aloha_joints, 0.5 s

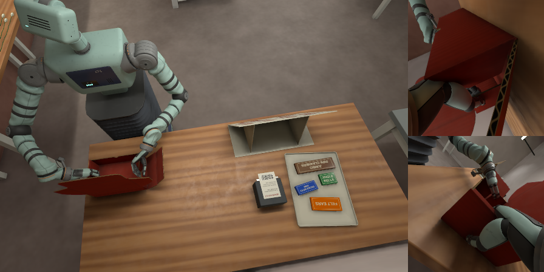R joints 37 46 -36 97 110 -72 -34, 452 -126 24, 1 18 -98, 7 98 18, 8, tips 13 30 103, 21 50 105, 3 51 104. L joints 9 24 -25 117 22 -35 -50, 496 117 59, 91 12 -40, -18 98 -12, 0, tips 13 -33 104, 17 -42 105, 4 -44 105. Torso joints 226. Base. Camera 821 407 1053, -43 3 -90, 16 99 -4
[0.161, 0.425, -0.437, 2.035, 0.377, -0.605, -0.879, 0.00, 0.013, -0.033, 0.104, 0.017, -0.042, 0.105, 0.004, -0.044, 0.105, 0.654, 0.795, -0.632, 1.688, 1.922, -1.263, -0.593, 0.10, 0.013, 0.030, 0.103, 0.021, 0.050, 0.105, 0.003, 0.051, 0.104, 0.226, 0.000, 0.000, 0.000]

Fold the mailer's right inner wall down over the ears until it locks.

[0.150, 0.416, -0.437, 2.022, 0.345, -0.563, -0.899, 0.00, 0.021, -0.062, 0.089, 0.016, -0.026, 0.097, 0.004, -0.030, 0.096, 0.673, 0.814, -0.650, 1.720, 1.899, -1.271, -0.530, 0.00, 0.016, 0.053, 0.092, 0.017, 0.034, 0.098, 0.004, 0.044, 0.101, 0.225, 0.000, 0.000, 0.000]
